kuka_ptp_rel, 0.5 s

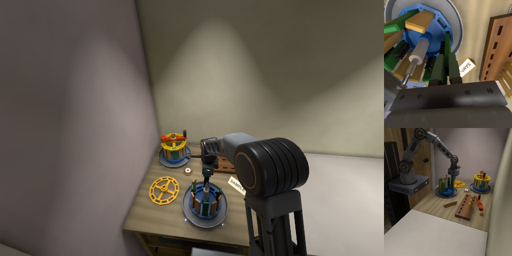R joints -21 25 107 0 48 110, 470 155 169, 0 0 -100, 100 1 0, 8. Torso joints 545. Base. Camera 27 178 769, 80 10 -59, 12 -99 0

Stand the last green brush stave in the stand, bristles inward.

PTP_REL {A1 -0.09, A2 0.82, A3 0.18, A4 0.00, A5 -0.99, A6 0.09}
GRIP(0.0)
